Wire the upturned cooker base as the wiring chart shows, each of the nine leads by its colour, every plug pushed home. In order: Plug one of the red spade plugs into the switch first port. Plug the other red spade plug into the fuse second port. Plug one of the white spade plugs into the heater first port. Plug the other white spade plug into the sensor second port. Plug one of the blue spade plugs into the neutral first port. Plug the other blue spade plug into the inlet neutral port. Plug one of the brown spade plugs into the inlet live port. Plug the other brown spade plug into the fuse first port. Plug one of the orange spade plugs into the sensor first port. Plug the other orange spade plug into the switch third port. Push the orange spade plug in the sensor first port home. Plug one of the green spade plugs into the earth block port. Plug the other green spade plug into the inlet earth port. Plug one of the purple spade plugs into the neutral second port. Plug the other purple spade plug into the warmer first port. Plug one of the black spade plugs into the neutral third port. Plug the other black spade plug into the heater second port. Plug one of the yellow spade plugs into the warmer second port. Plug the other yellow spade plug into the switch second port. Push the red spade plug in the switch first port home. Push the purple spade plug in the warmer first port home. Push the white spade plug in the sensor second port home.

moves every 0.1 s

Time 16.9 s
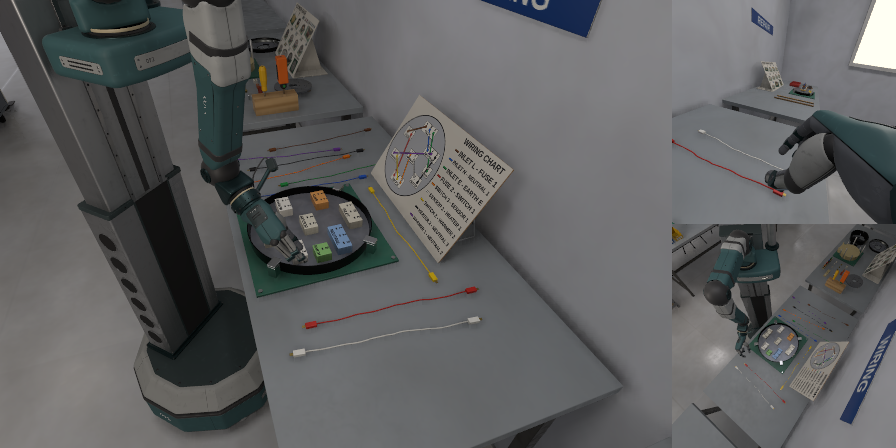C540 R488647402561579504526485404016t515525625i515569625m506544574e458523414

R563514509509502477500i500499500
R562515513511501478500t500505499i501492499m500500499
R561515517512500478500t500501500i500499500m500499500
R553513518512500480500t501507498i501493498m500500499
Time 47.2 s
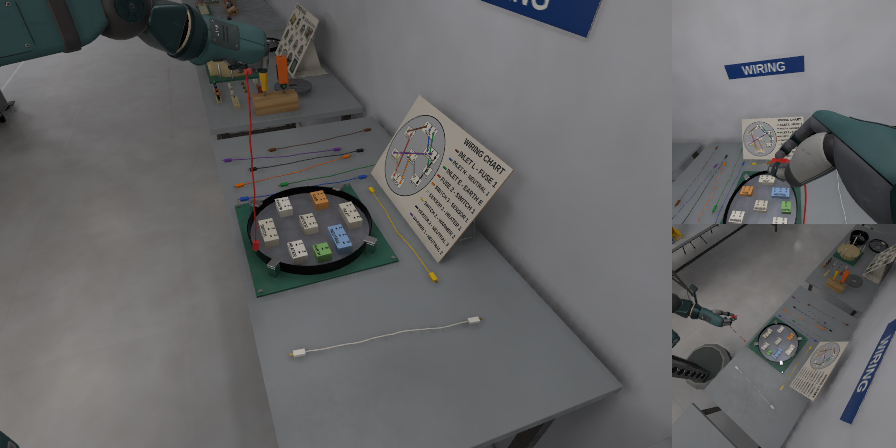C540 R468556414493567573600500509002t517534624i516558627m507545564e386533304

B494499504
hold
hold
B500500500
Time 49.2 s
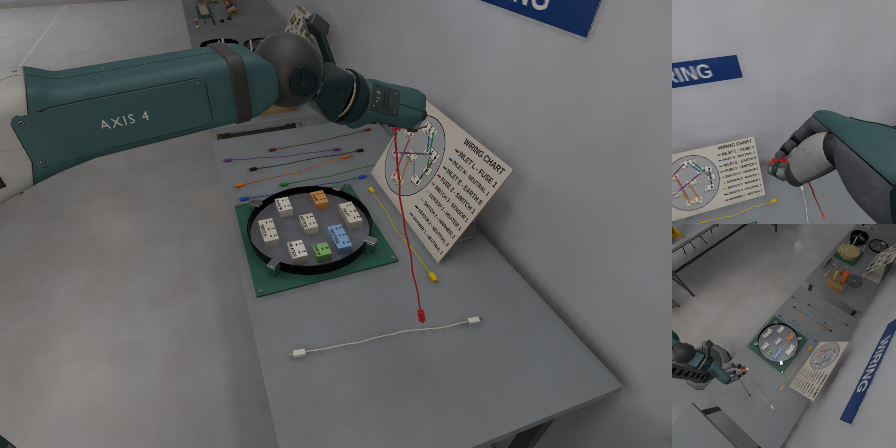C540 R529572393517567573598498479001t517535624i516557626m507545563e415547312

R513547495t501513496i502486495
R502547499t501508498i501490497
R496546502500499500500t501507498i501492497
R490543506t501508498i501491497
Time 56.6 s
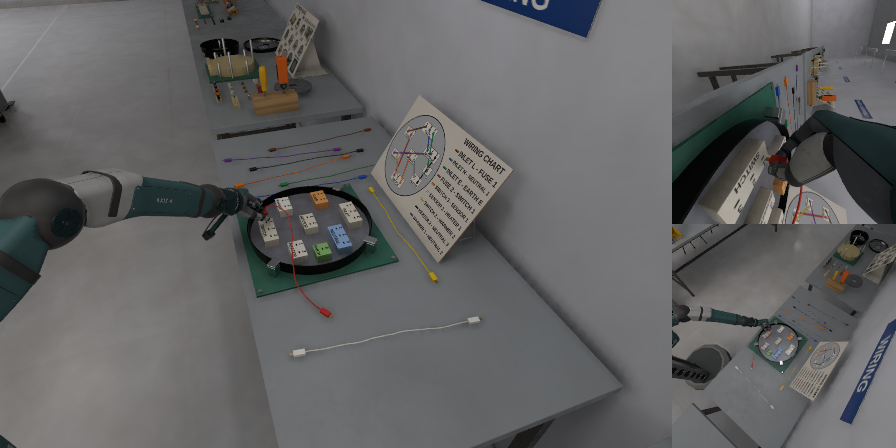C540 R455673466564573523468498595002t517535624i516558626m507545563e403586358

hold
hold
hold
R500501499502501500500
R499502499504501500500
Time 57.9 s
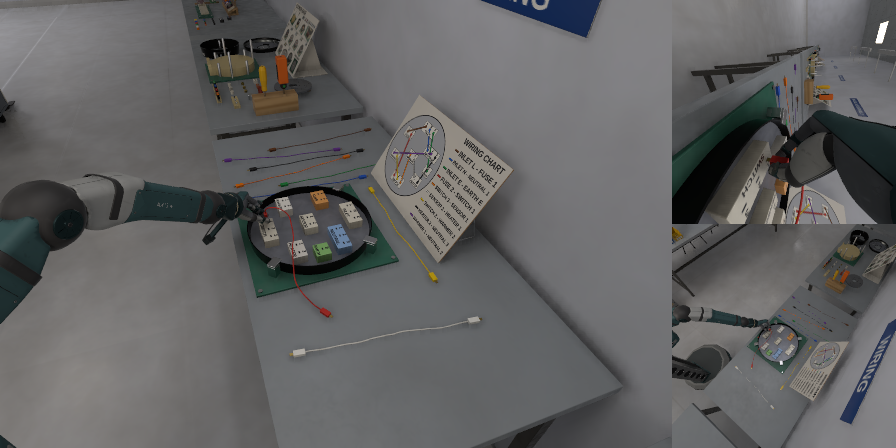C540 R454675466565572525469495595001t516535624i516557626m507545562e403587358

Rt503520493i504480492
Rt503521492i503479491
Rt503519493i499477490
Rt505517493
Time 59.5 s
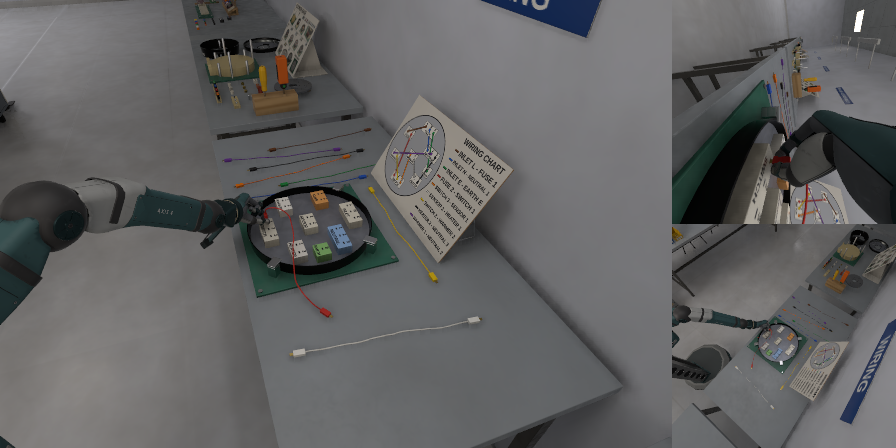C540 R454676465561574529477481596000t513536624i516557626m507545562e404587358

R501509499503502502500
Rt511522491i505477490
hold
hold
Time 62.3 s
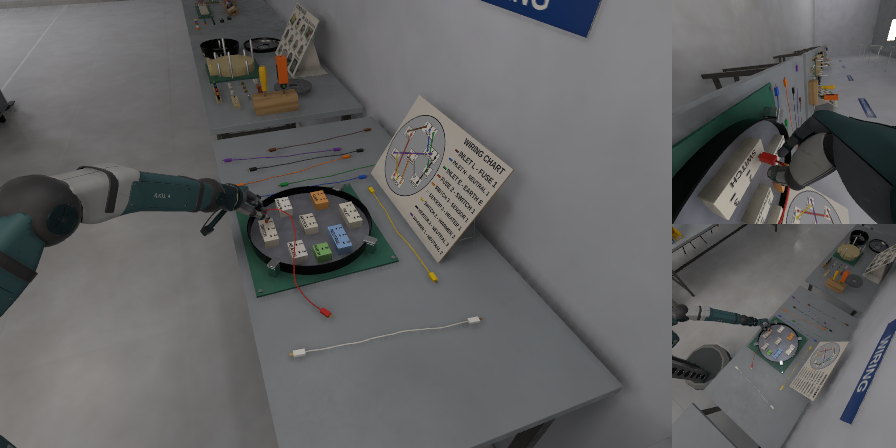C540 R454670465563575520469500595008t515531624i515563626m506543573e403584357

Rt500504500i501495500m500500502
Ri501495500
Rt500504500i501494500
Rt500504500i501494500
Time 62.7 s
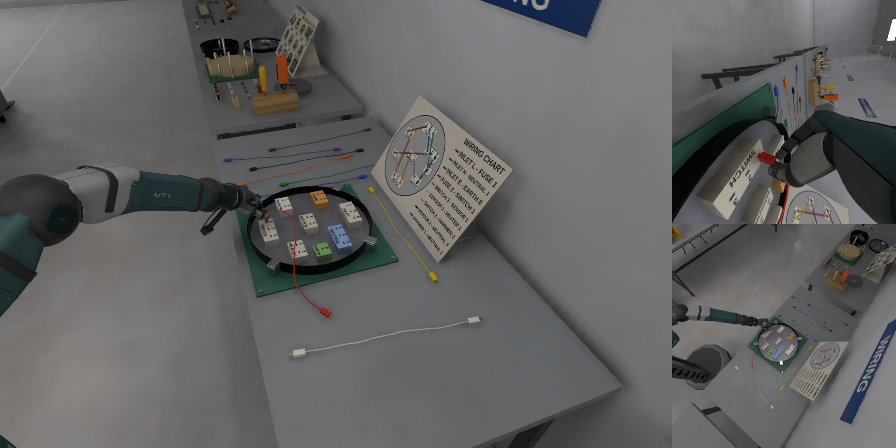C540 R454670465563575520469501595001t515535624i516558626m506543575e403584357

Rt500504500i500496500
R500501500t500504500i500500499
Rt500505500
Rt500505500
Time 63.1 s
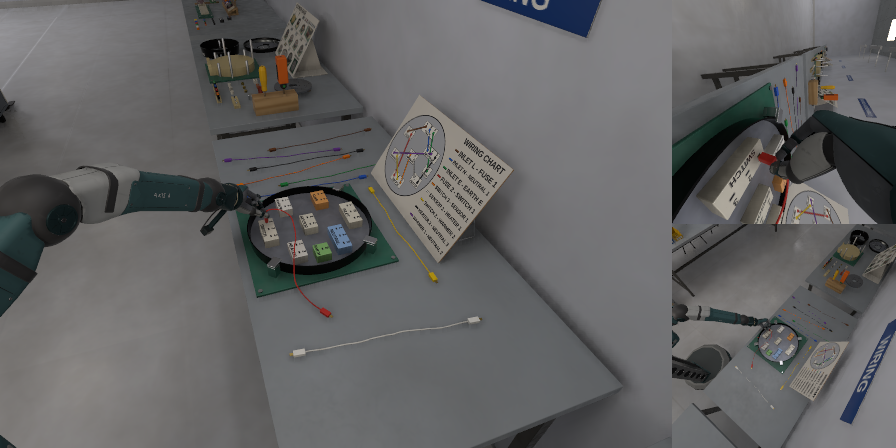C540 R455670465563575520469500595000t515538625i516558625m506543575e403584357

Rt500506500
Rt501507500i499500500
Rt501507499
Rt501507499
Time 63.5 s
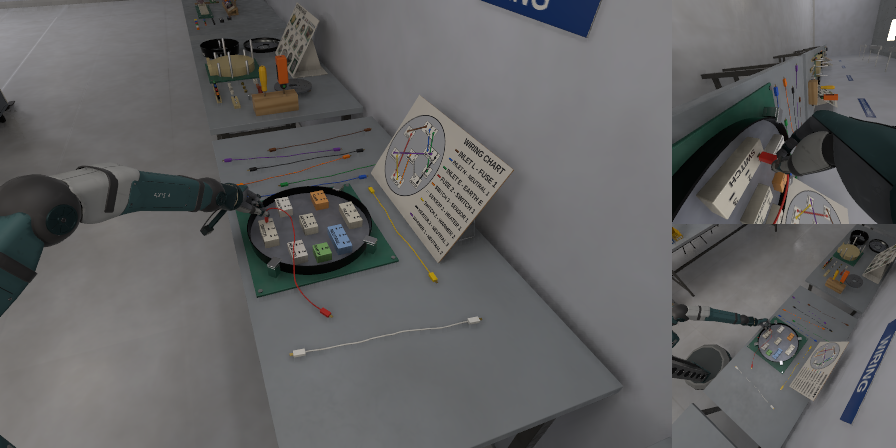C540 R455670465563575520469500595000t514542625i515560626m506543575e403584357

Rt502506497i501494498m500500499
Rt502507497i501491498m500500497
Rt502507497
Ri501492498m500500497
Rt502509497i502492497m500500497
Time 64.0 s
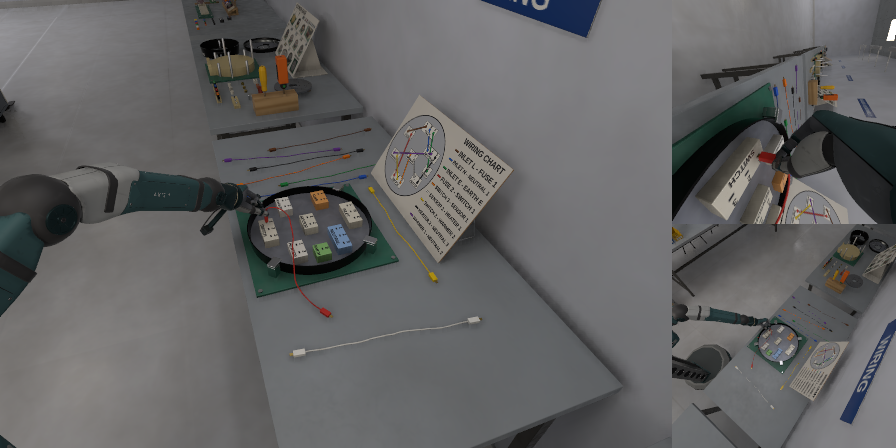C540 R454670465563575521469500595000t514543624i516558626m506543572e403584357

Rt502510496i502491496m500500497
Rt502511496i502490496m500500497
Rt502512496i502488496m500500497
R500504500t502513496i502487496m500500497
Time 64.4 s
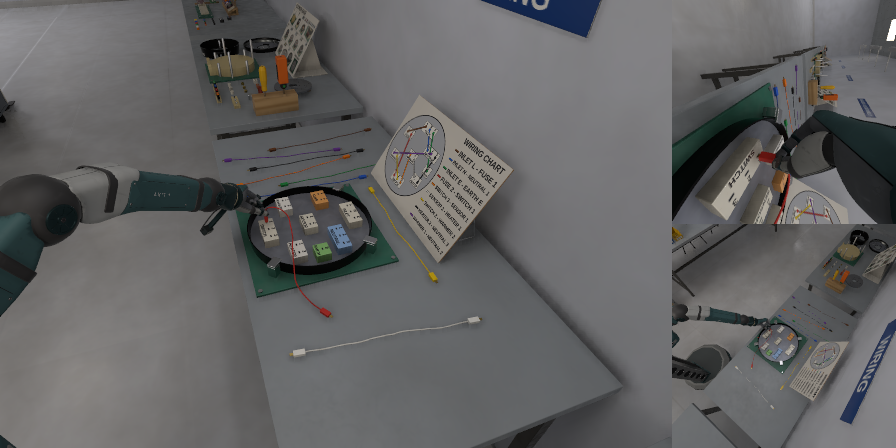C540 R454670465563575521469500595000t515544624i516558625m506544568e403584357

R500507501t502513495m500500497
R500509501m500500497
R500510501m500500497
R500511500m500501498
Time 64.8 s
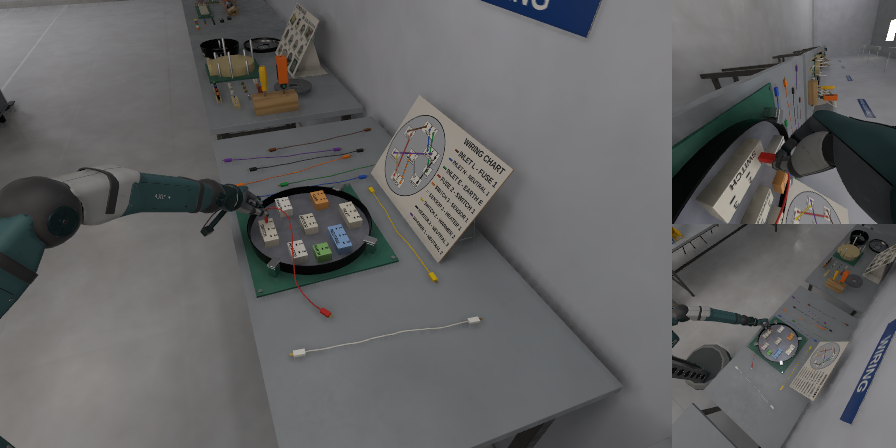C540 R454671465563575521469500595000t514544624i516558625m506544564e403585358

R500510500m500501498
R500511500499500500500
hold
R500510500
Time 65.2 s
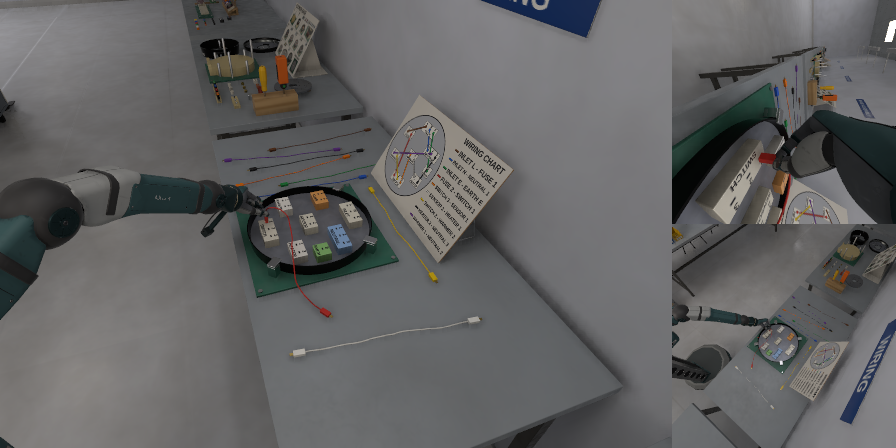C540 R454671465564574522468499595000t514544624i516557625m506545563e403586358

hold
hold
R500507500t503510496i502490496m500500501
R500504500t502499499i500497498m500499505
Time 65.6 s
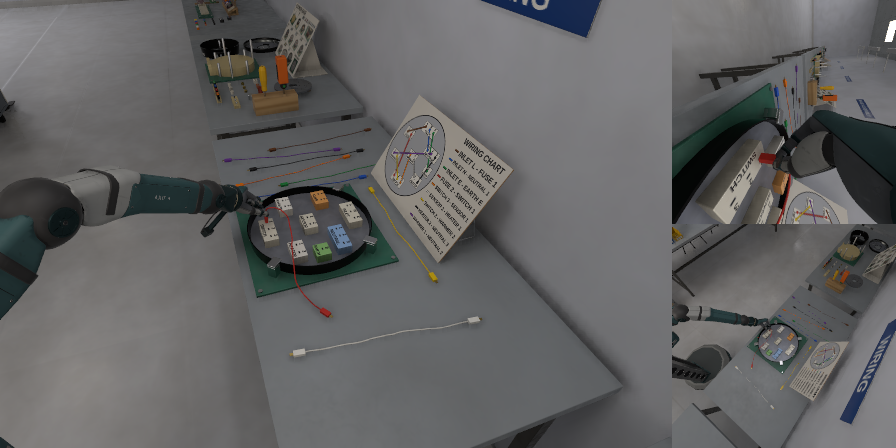C540 R454671465563574521468500595000t514544624i516557625m506545563e403585358

R501503500t501487500i499506500m500499510
R501501500t501483501i499509501m500500507
Rt502482501i499511501m500500503
Rt501490500i499508500m500500502
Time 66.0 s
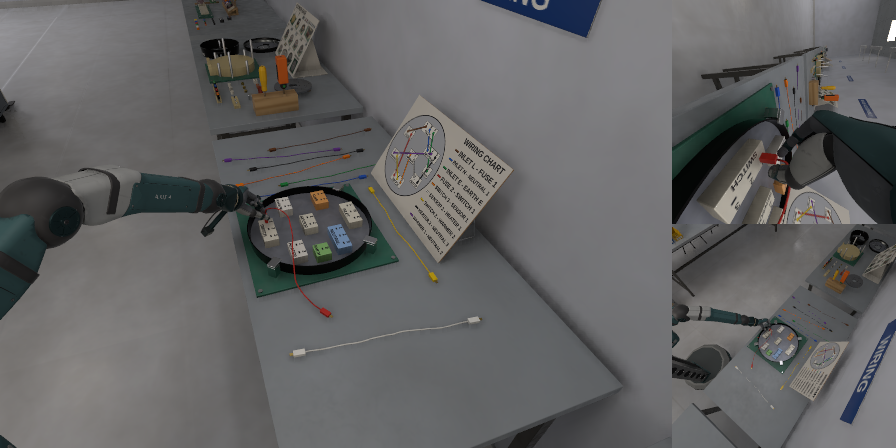C540 R454672465563575521468500595010t515529624i515565626m507544571e403585358

R500499500t501497500i500503500m500500503
R499498500t500501500i500499500m500500502
R495495500m500500502
R490490499500499500500
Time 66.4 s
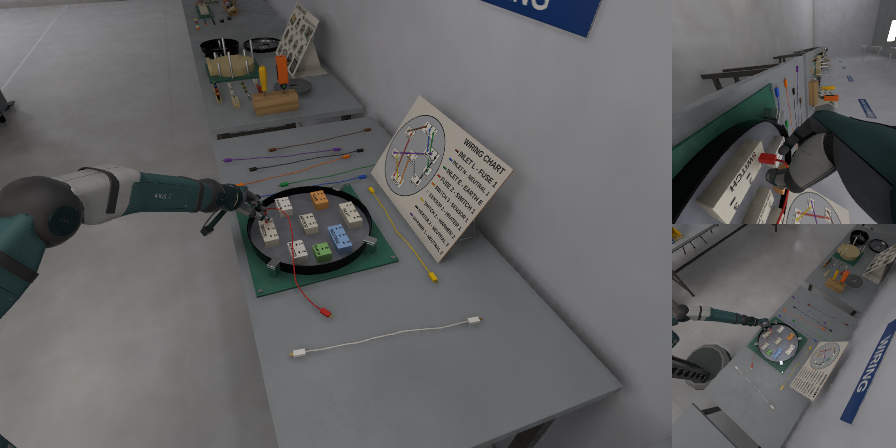C540 R454671465563575521468500595014t515526624i515567625m507544573e402585358

R481481497500498500500
R471474495498496500500
R457476494493491498500
R446484494488485495500
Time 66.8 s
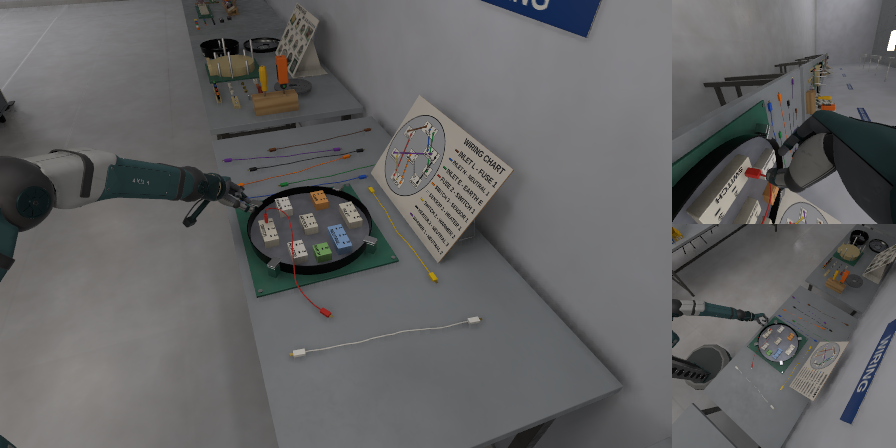C540 R442662464562575523462504592013t515527624i515567625m507544574e397574355

R439492493484481493500
R437497491482479493500
R436498488482477492500
R435499486482476492500
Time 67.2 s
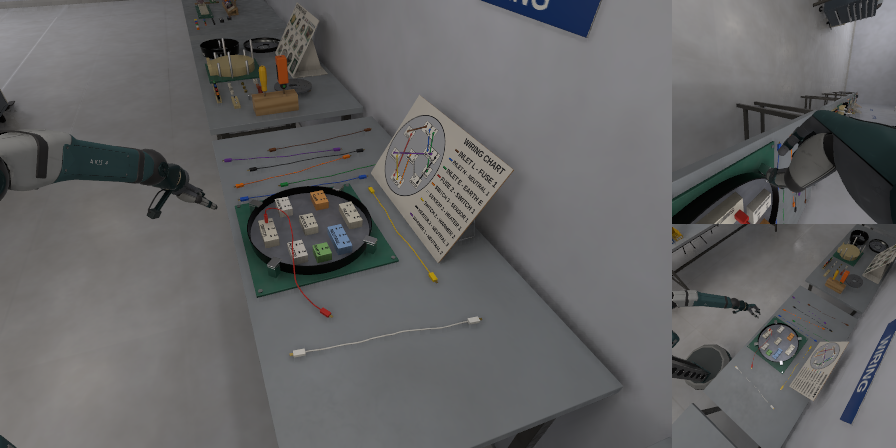C540 R417660460564573524439529574013t515527624i515567625m507544574e387567353

R436498483482475492500
R437499480482475492500
R438498476483474492500
R439498473483473493500
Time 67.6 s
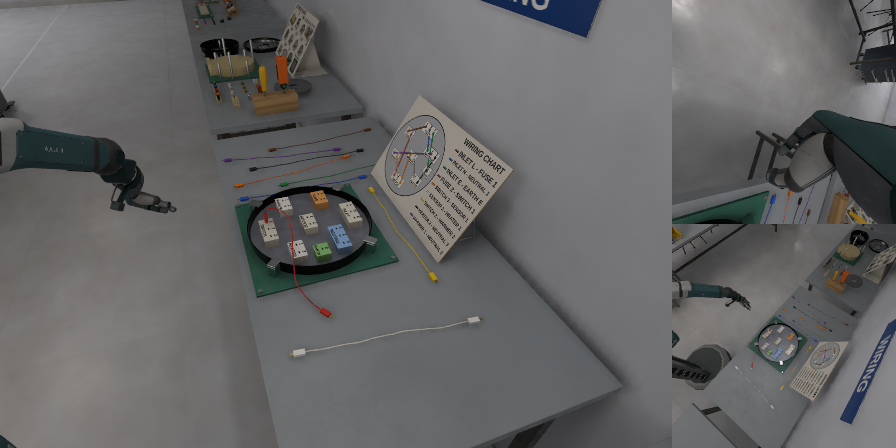C540 R392659452562572529423551539013t515527624i515567625m507544574e376562351

R440498471483472493500
R442498469483471493500
R444498466483471493500
R445498463483471494500
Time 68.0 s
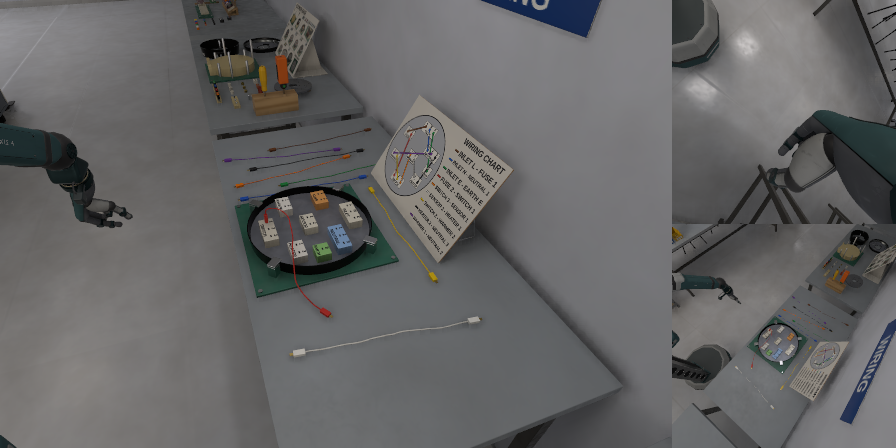C540 R368658440556574537422562494013t515527624i515567625m507544574e366558348

R447498461483470494500
R449498459483469495500
R452498456483468495500
R455498454483468495500
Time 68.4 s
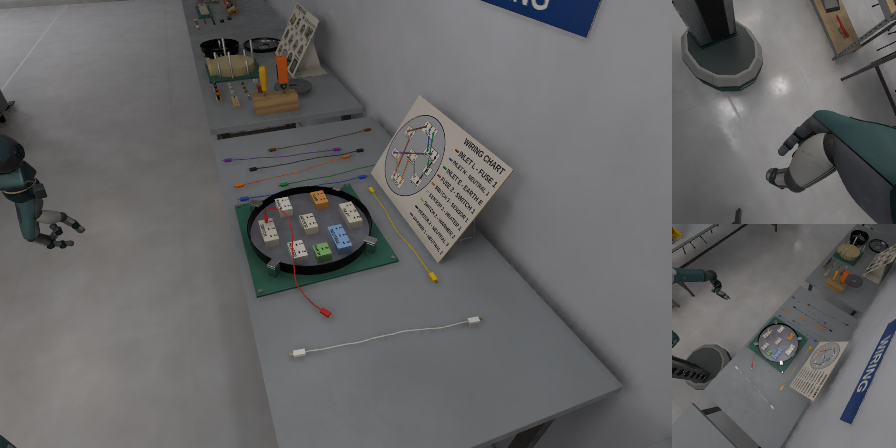C540 R347657423545579542440561448013t515527624i515567625m507544574e357555344

R458497453482468496500
R460497451482467496500
R463497449481467497500
R466497447481467497500
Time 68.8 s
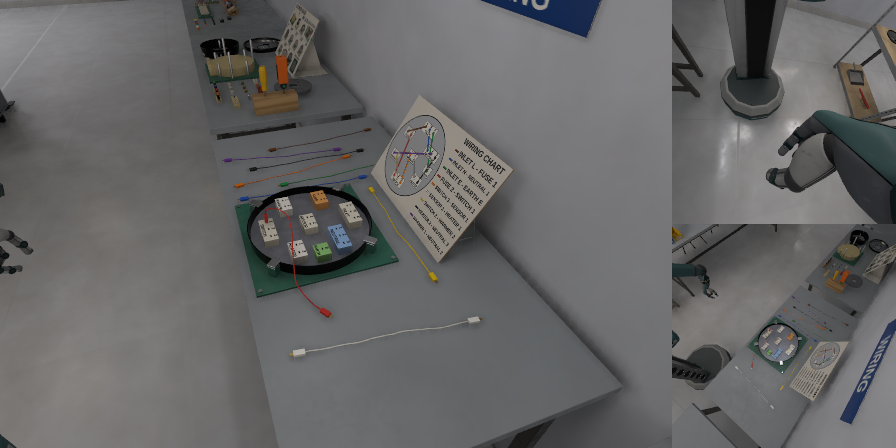C540 R330656403530587539475546415013t515527624i515567625m507544574e348553338

R470497446480467498500
R473497445479467498500
R477497445478467498500
R480498445478468498500
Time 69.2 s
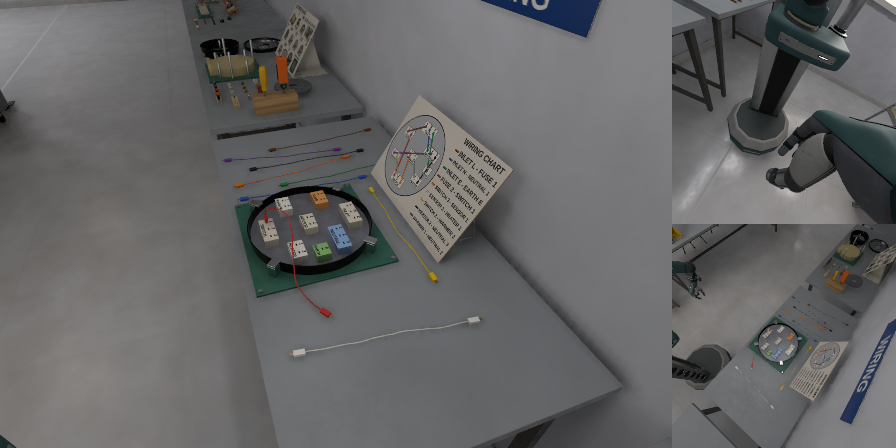C540 R317655380517596524519520404013t515527624i515567625m507544574e340551332

R486498455481474499500
R491498467485481499500
R497499483491490499500
hold
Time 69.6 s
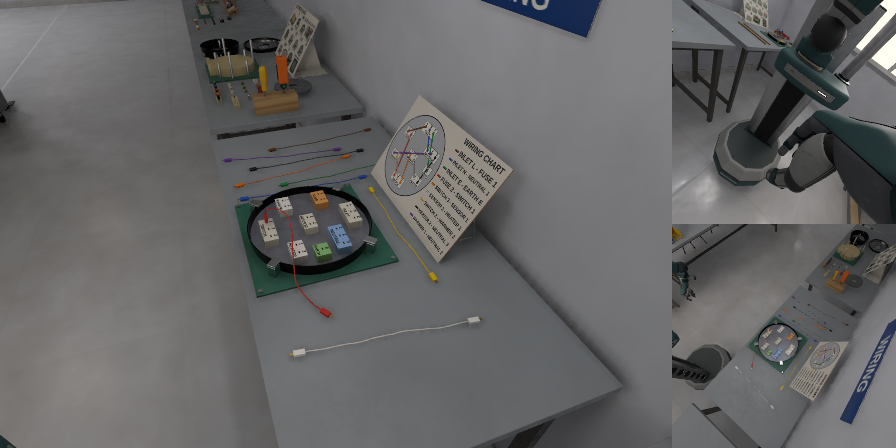C540 R312654364514599508546501411013t515527624i515567625m507544574e335551328

hold
hold
hold
hold
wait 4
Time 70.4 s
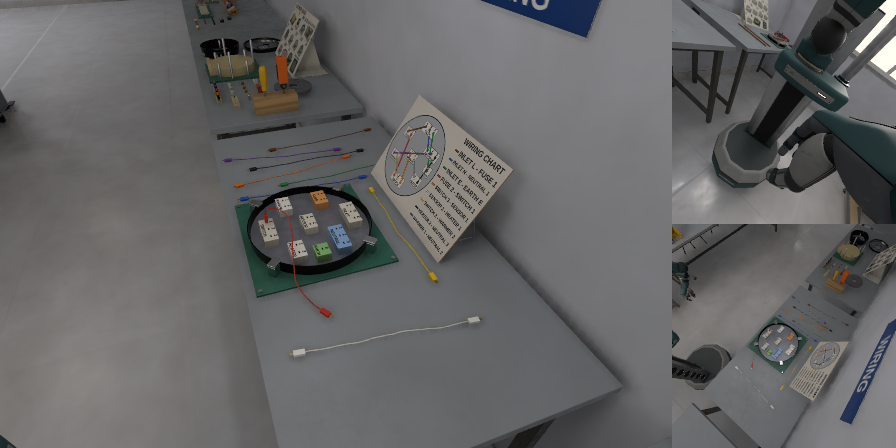C540 R312654364514599508546500411013t515527624i515567625m507544574e335551328

R501500501 B500500498
B498500491
B496500480
B494500469
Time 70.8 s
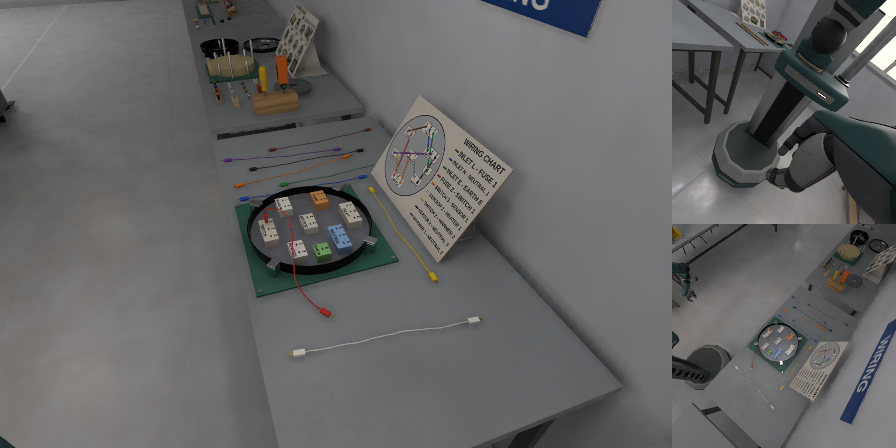C540 R316654366515599507543500410013t515527624i515567625m507544574e336552329

B492500459
B490500450
R501500500 B489501442
B487501434
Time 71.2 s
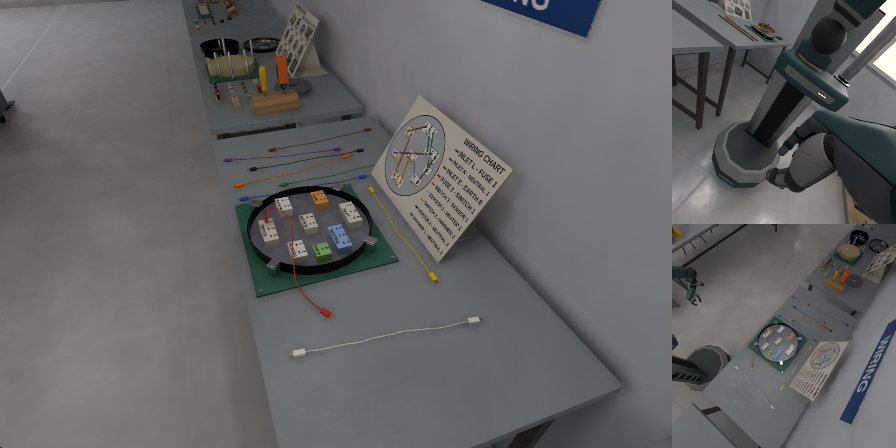C540 R333654370515599505529500404013t515527624i515567625m507544574e346551331

B486501428
R501500500 B485501423
B484501419
B483501416
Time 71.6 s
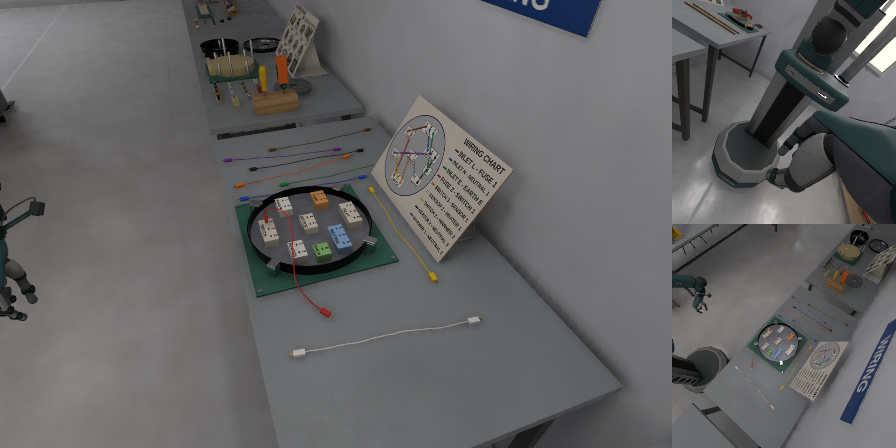C540 R358654372516599501507500400013t515527624i515567625m507544574e362552330

B483501415
B483501415
B484501416
B484501419
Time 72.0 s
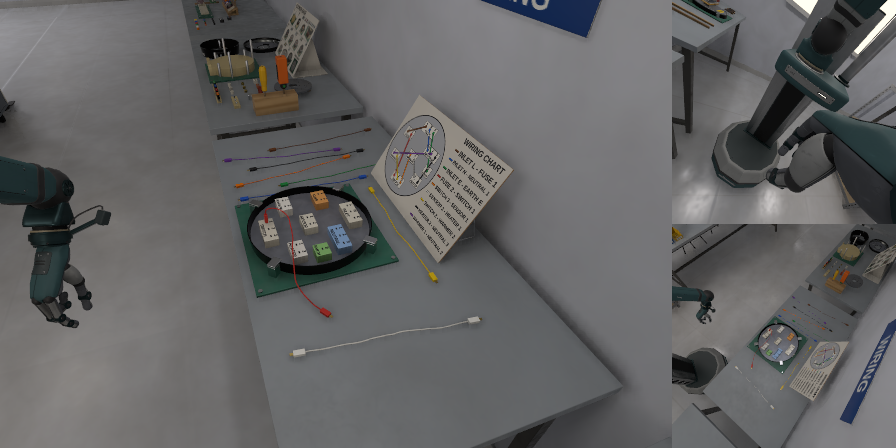C540 R386654368516599497483500401013t515527624i515567625m507544574e379552326

B485501424
B486501429
B488501436
B489501444
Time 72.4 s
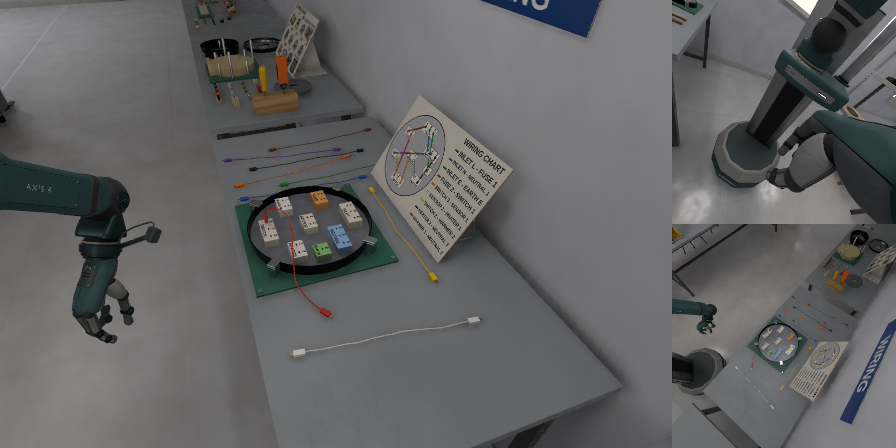C540 R407654359515599494464500407013t515527624i515567625m507544574e393552319

B490501453
R499499500 B492501463
B495500473
R499500501 B497500483
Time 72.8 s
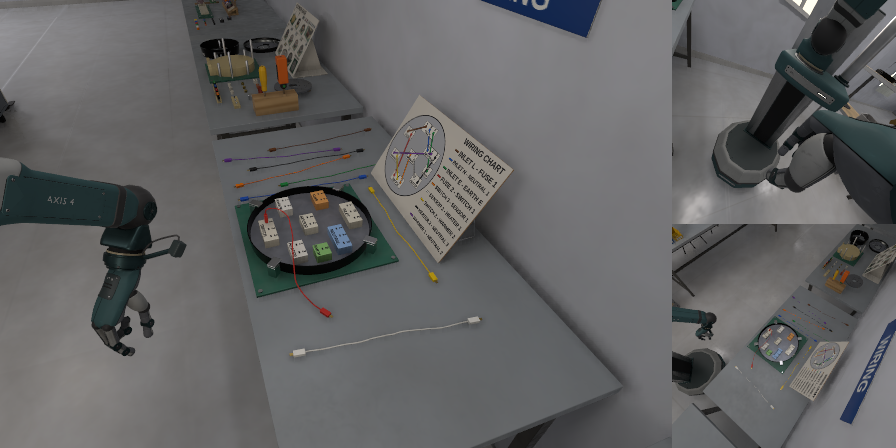C540 R416654353514599493455500411013t515527624i515567625m507544574e400551314

R498501501500499500500 B499500492
B502500492
B507500484
B512500472
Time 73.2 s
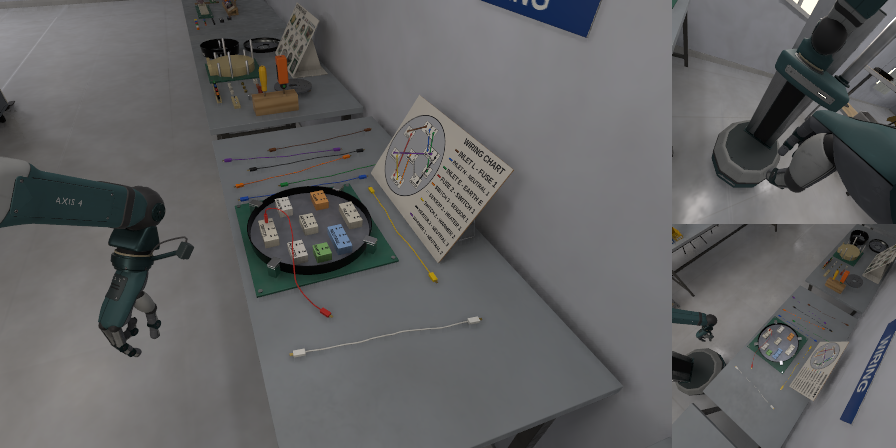C540 R420654353514599493452500412013t515527624i515567625m507544574e402551314

R503500500 B517500460
B521499449
B524499439
R502500500500500500500 B527499432
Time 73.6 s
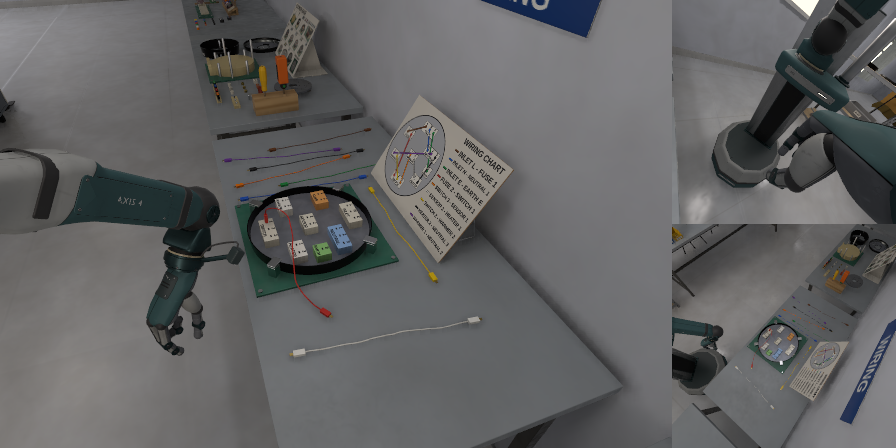C540 R441654353513599491440500420013t515527624i515567625m507544574e415551317

B530498426
B532498420
B534498417
B534497416
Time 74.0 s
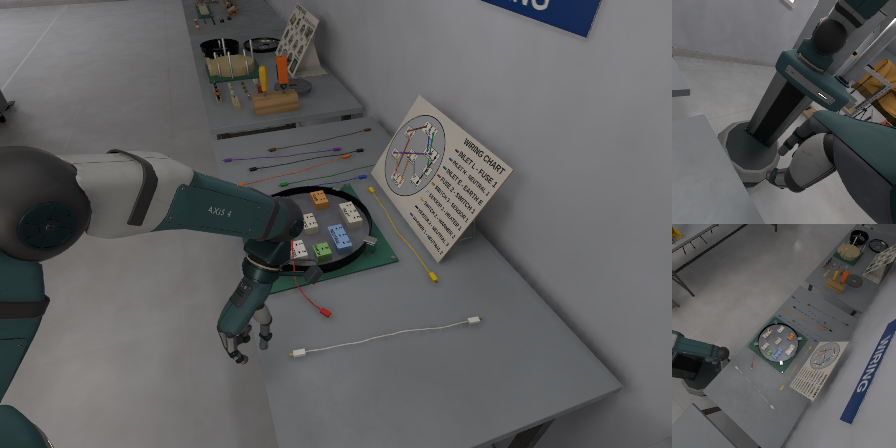C540 R471654347510599488423500436013t515527624i515567625m507544574e437551318

B534497415
B533497418
B532498424
B529498429
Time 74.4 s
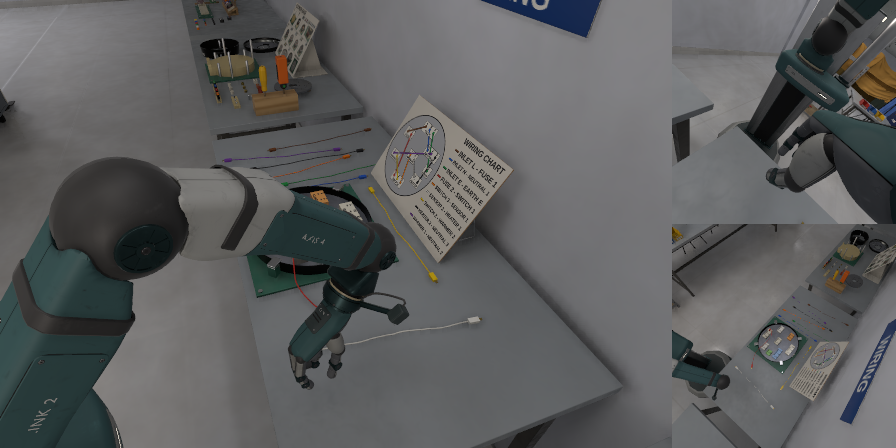C540 R500654335507599486411500455013t515527624i515567625m507544574e460551314

B526498435
B523498443
R499500500 B520499454
B515499465
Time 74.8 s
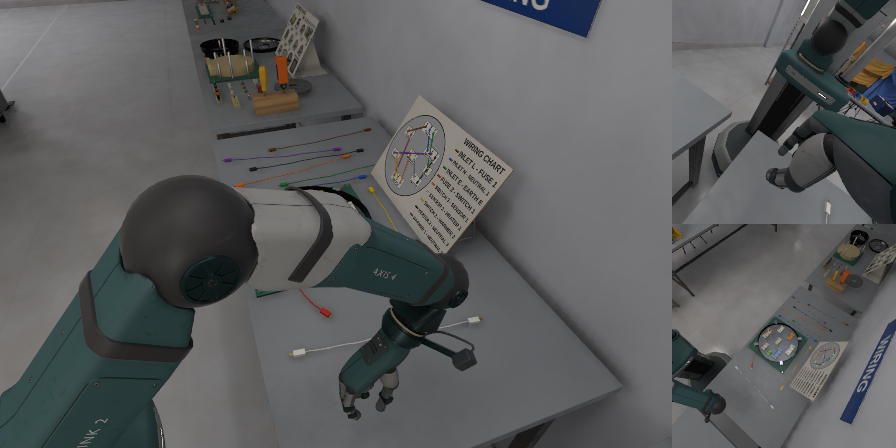C540 R517654322505599485405500470013t515527624i515567625m507544574e476551307

B510499475
B505499487
R498499501
hold
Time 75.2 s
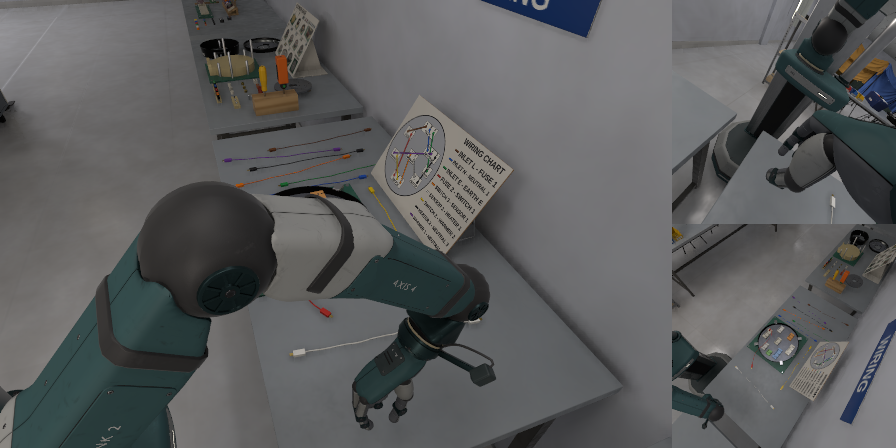C540 R520654319504599485404500473013t515527624i515567625m507544574e480551305

R499500501
hold
hold
hold
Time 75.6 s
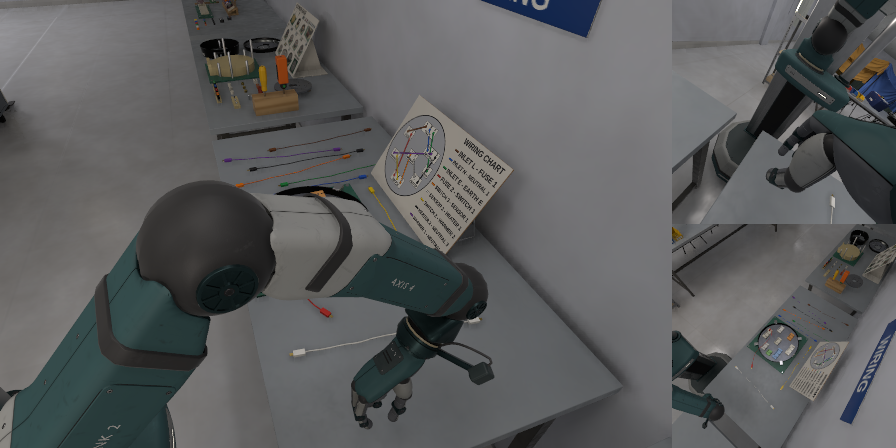C540 R520654320504599485404500473013t515527624i515567625m507544574e480551305

R500502512500497500500 B500500500
R501506526500494500500
R500509543500490500500
R498512554500487500500
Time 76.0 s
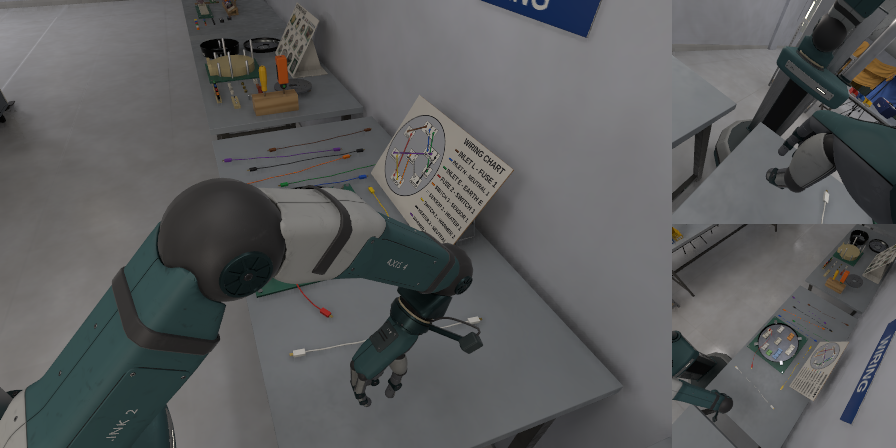C540 R520657332506599485407500463013t515527624i515567625m507544574e481555311

R495513559500486500500
R491513560500486500500
R488512559501486500500
R485512558501487500500
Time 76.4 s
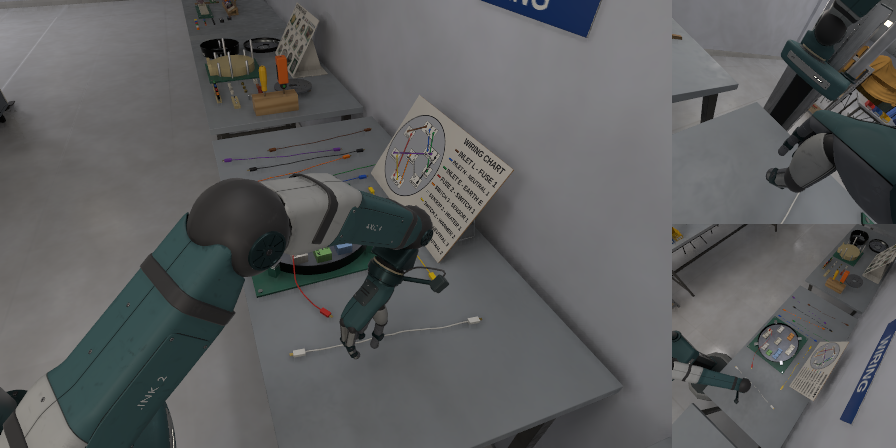C540 R516662357508599486416499445013t515527624i515567625m507544574e479565327

R481512557501487500500
R478512556501487500500
R475512555501487500500
R473512553501488500500
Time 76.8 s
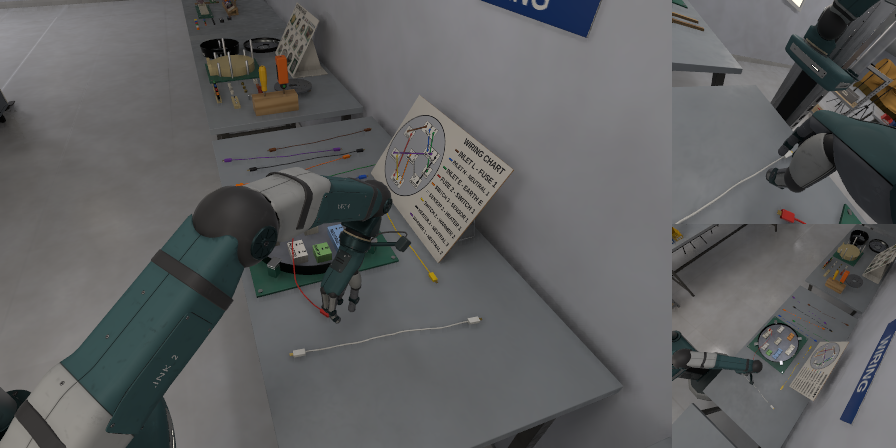C540 R506667381511599488428499431013t515527624i515567625m507544574e474577341

R471512550501488500500
R471514545501489500500
R479521531501493500500
R490527516501496500500
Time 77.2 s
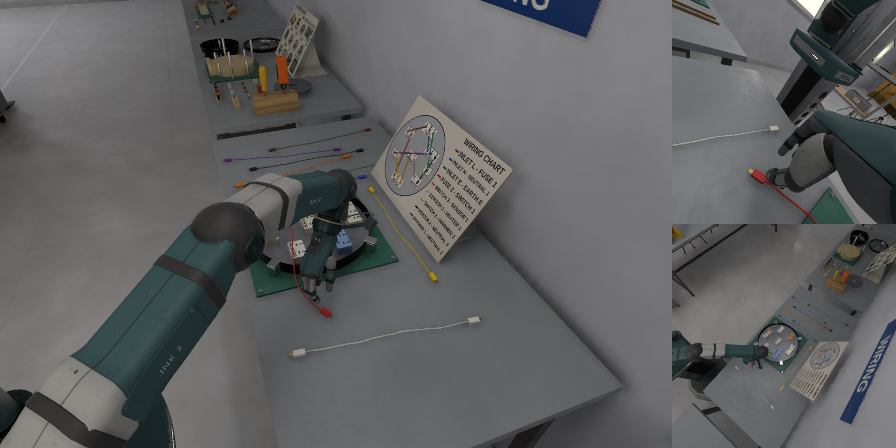C540 R496674397512599490437500422013t515527624i515567625m507544574e467591352

R499526504
R501520500
R501511499
hold
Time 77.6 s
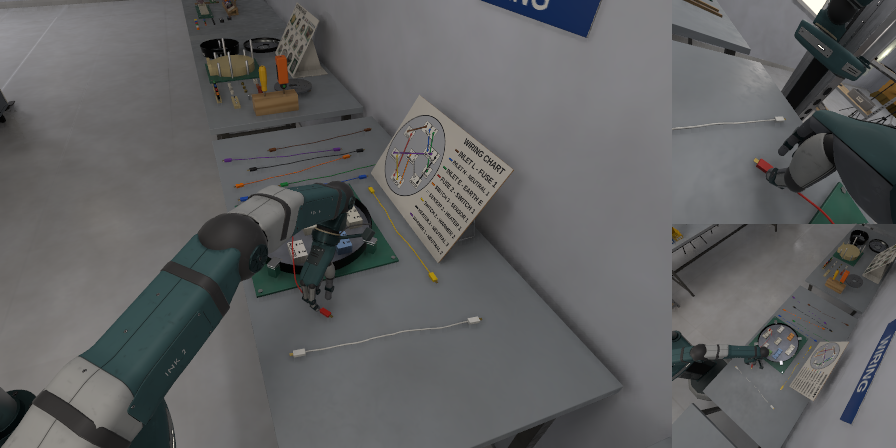C540 R496681397512599490438500422013t515527624i515567625m507544574e467597353

hold
hold
hold
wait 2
R500500501
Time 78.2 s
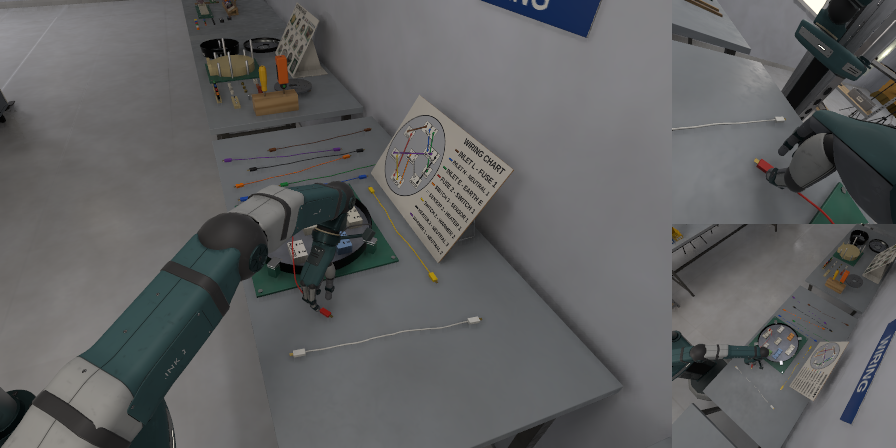C540 R496681397512599491438500422013t515527624i515567625m507544574e467597353

hold
hold
hold
R501505498500501500500t500501500i500499500
R502511497t500505499i500495499m500500499
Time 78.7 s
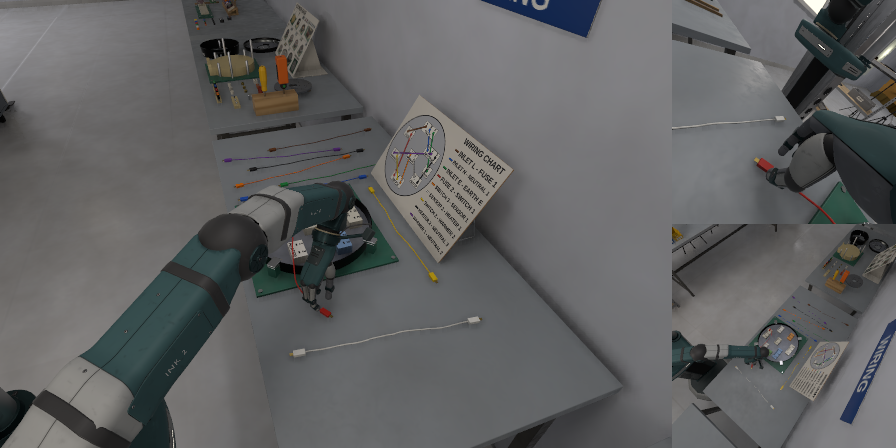C540 R496681398512599490438500422013t515527624i515567625m507544574e467598353

R503516497500501500500t500501500i500499500m499500500
R503517498500501500500t500505499i500495499m500500499
R501514499t500499500i500501500m500500501
R500510499t500504499i500496499m500500499
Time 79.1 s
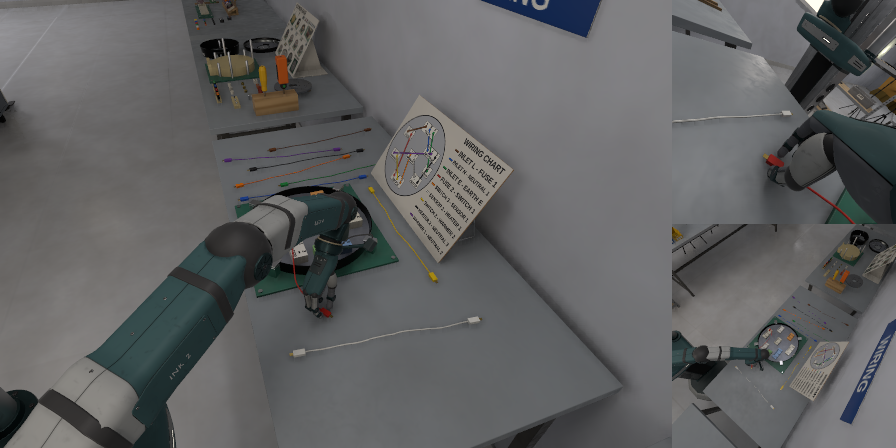C540 R497688397512599490437500423007t515531624i515563625m507543574e468602354

R500505500t500499501i500501501m500500501
Rt500501500i500499500
R500505500t500506499i501495499m500500498
Rt500508498i501492498m500500497
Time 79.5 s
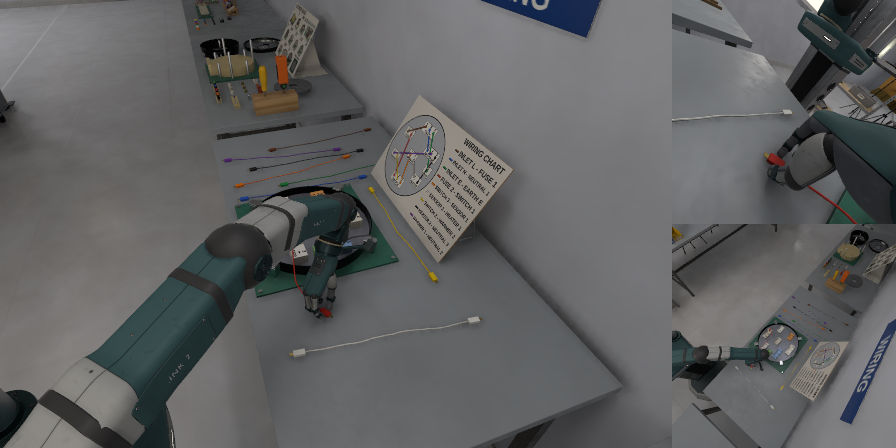C540 R497688397512599490437500422006t516531624i516562625m507543574e468602354

Rt500507498
Rt500509498i501493498m500500497
Rm500500497
Rt500509498m500500497
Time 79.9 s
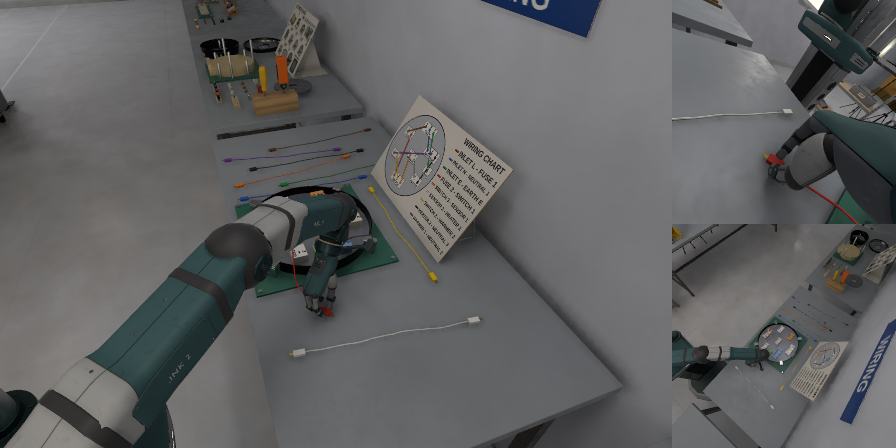C540 R497688397513599491437501423002t516533623i516557624m507544570e468602354

Rt500510497i501494498m500500497
Rm500500497
Rm500500497
Rm500500497
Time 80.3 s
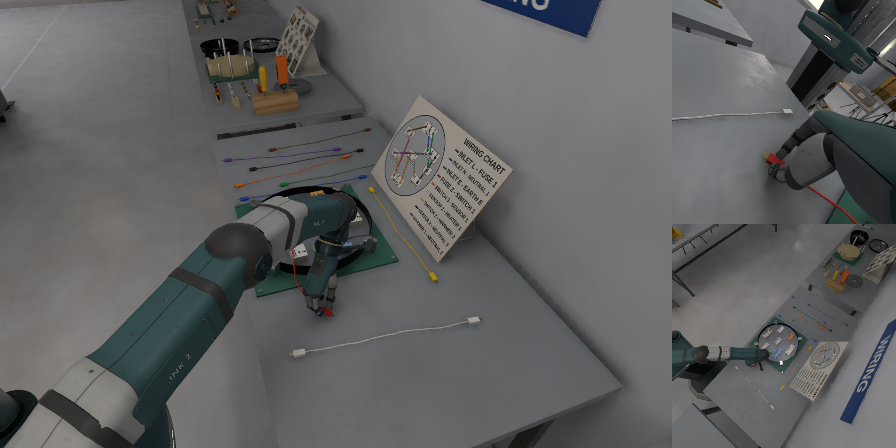C540 R497688397513599491437501423002t516533623i516557624m507544566e468602354

R500503499m500500497
R500500499m500501498
R500493499
R500484500
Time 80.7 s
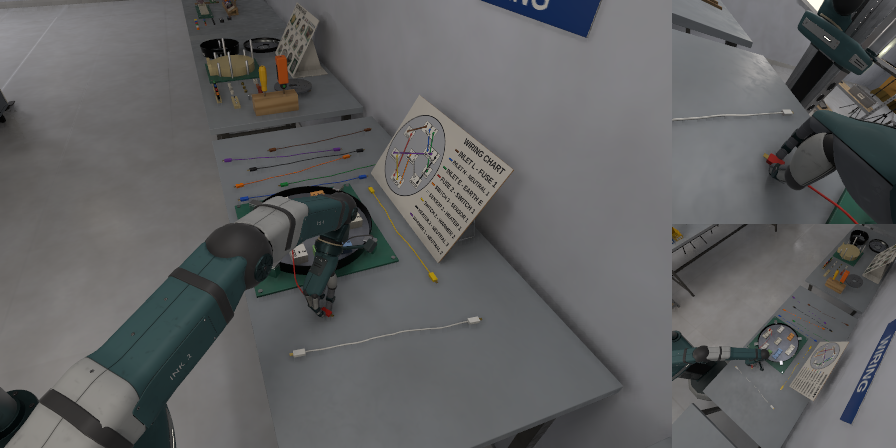C540 R497688397512599490437500423002t515534623i516558624m507544563e468602353

R500471500t500505499i500496499m500501499
R500462500t501502500i500499500m499500500
R500455500m500500501
R500453499m500499502
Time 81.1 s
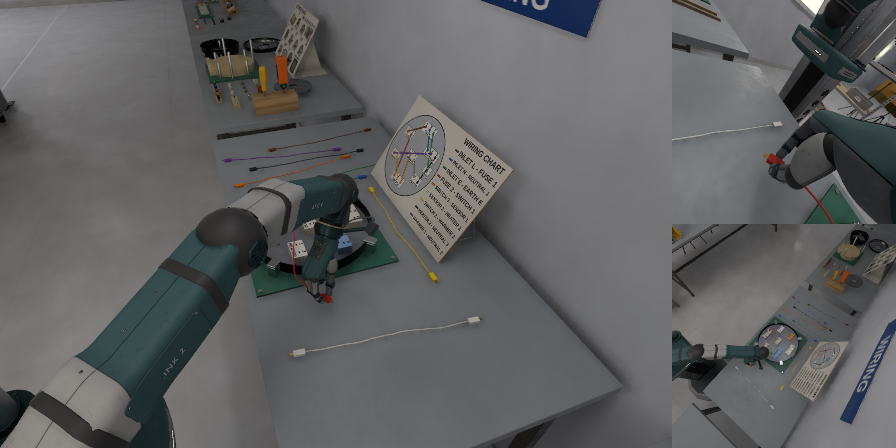C540 R497673397512599490437500422003t516534624i516559625m506545563e467593352

R500461499i500497499
R500472500t500504499i500496499
R500486500t500503499i500497499m500500501
R500495500
